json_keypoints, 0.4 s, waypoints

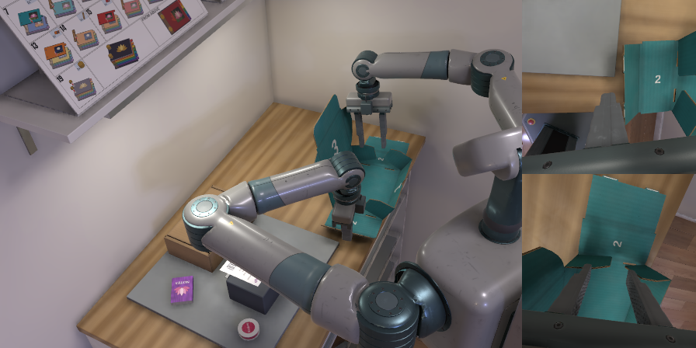R 686 -275 88, -18 0 -98, -78 -61 14, 57. L 445 20 71, 8 -9 -99, 63 -76 12, 0. Base. Camera -317 650 1161, 67 -35 -66, -53 -84 -9
{"right": {"points": [707.6, -275.4, 206.3, 716.2, -251.7, 82.9, 655.9, -298.3, 93.7]}, "left": {"points": [435.3, 30.9, 189.7, 451.3, 12.0, 71.9, 438.6, 27.3, 69.4]}, "base": [0.0, 0.0, 0.000]}

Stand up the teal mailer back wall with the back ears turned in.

{"right": {"points": [681.3, -289.3, 199.0, 708.2, -252.4, 71.4, 608.4, -326.8, 91.1]}, "left": {"points": [435.3, 30.2, 189.5, 451.4, 11.2, 71.7, 438.5, 26.7, 69.2]}, "base": [0.1, -0.2, 0.000]}
